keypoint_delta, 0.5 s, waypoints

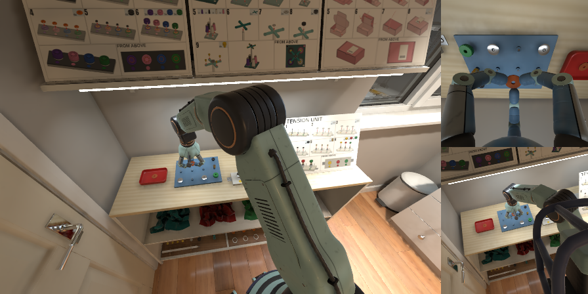R -137 563 506, -2 99 11, -93 -5 36, 22, tips 0 -21 132, 16 8 133, -16 8 133. Base. Head -25 42. Camera 666, 0 67 74, 100 0 0

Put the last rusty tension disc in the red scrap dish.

R320510489483498518511498507t500503499i496498497m504498497 B500500500
